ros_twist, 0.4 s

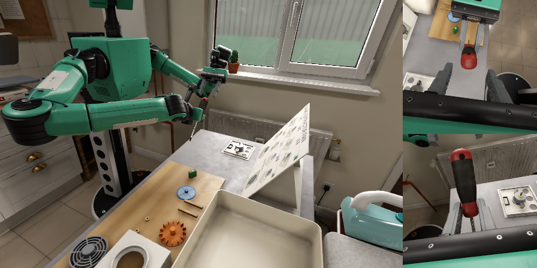R 548 -140 192, 11 88 -46, 99 -12 0, 26. L 557 -51 269, -10 -70 -71, -99 13 1, 58. Base. Camera 810 -886 525, -28 84 -47, 94 33 3

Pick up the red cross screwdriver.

right_twist: {linear: {x: 0.000, y: 0.000, z: 0.000}, angular: {x: 0.00, y: 0.00, z: 0.00}}
right_gripper: {position: 0.000}
left_twist: {linear: {x: 0.001, y: -0.031, z: -0.020}, angular: {x: -0.02, y: -0.02, z: 0.00}}
left_gripper: {position: 0.058}
cmd_vel: {linear: {x: 0.000, y: 0.000}, angular: {z: 0.000}}
